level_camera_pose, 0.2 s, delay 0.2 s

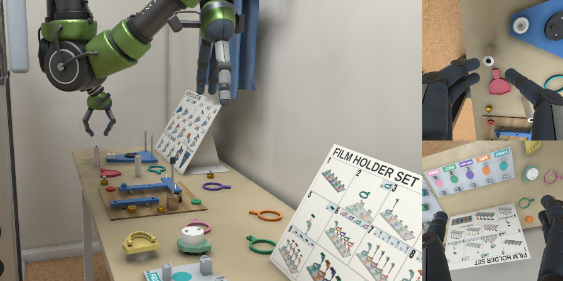R 9 89 802, -1 100 0, -21 -1 98, 126, tips 0 -75 146, 12 74 147, -12 74 147. L -414 352 1686, -5 100 -1, 96 5 29, 35, tips 0 26 145, 12 -26 146, -12 -25 146. Base. Camera 481, 1 22 98, 100 -3 0
R502522451499600500479499598126t500500500i500500500m500500500 L397588671495600499596505529035t500500500i500500500m500500500 B500500500

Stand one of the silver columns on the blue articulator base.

L395589670495600498596505527037t500501500i500499500m500499500
